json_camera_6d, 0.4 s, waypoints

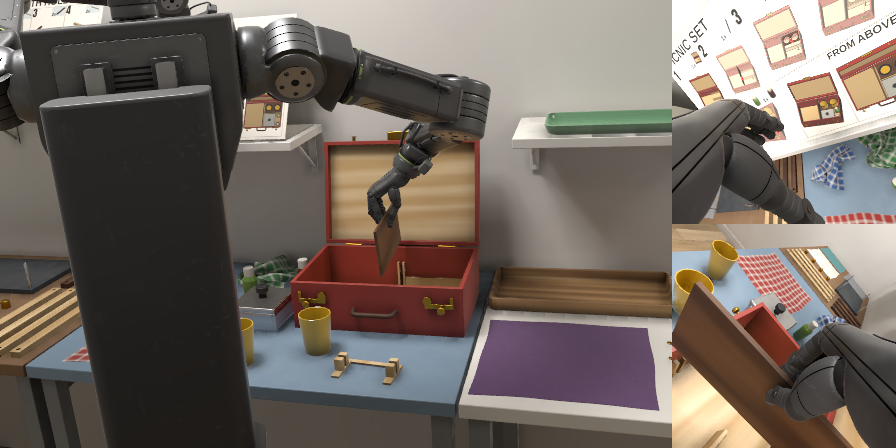R 104 -2 1569, 9 95 29, -99 6 11, 0, tips 13 31 104, 18 44 106, 3 42 105, -10 41 102, -23 40 92. L -302 -304 1554, 8 95 29, 11 28 -95, 81, tips 13 10 103, 18 -89 104, 3 -90 105, -11 -90 102, -24 -88 86. Base. Camera 1468, -8 -95 -29
{"right": {"position": [0.104, -0.002, 1.569], "rotation": [-0.088, 0.299, -0.950, -0.992, 0.058, 0.111], "gripper": 0.000, "thumb": [0.013, 0.031, 0.104], "index": [0.018, 0.044, 0.106], "middle": [0.003, 0.042, 0.105], "ring": [-0.010, 0.041, 0.102], "little": [-0.023, 0.040, 0.092]}, "left": {"position": [-0.302, -0.304, 1.554], "rotation": [0.990, -0.111, 0.085, 0.113, 0.281, -0.953], "gripper": 0.081, "thumb": [0.013, 0.010, 0.103], "index": [0.018, -0.089, 0.104], "middle": [0.003, -0.090, 0.105], "ring": [-0.011, -0.090, 0.102], "little": [-0.024, -0.088, 0.086]}, "base": [0.000, 0.000, 0.000]}

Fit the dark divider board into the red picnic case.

{"right": {"position": [0.107, 0.010, 1.584], "rotation": [-0.138, 0.310, -0.941, -0.990, -0.032, 0.135], "gripper": 0.000, "thumb": [0.014, 0.072, 0.076], "index": [0.013, 0.012, 0.086], "middle": [0.005, 0.030, 0.098], "ring": [-0.010, 0.037, 0.100], "little": [-0.023, 0.040, 0.092]}, "left": {"position": [-0.303, -0.304, 1.554], "rotation": [0.990, -0.112, 0.084, 0.113, 0.282, -0.953], "gripper": 0.081, "thumb": [0.013, 0.010, 0.103], "index": [0.018, -0.089, 0.104], "middle": [0.003, -0.090, 0.105], "ring": [-0.011, -0.090, 0.102], "little": [-0.024, -0.088, 0.086]}, "base": [0.000, 0.000, 0.000]}
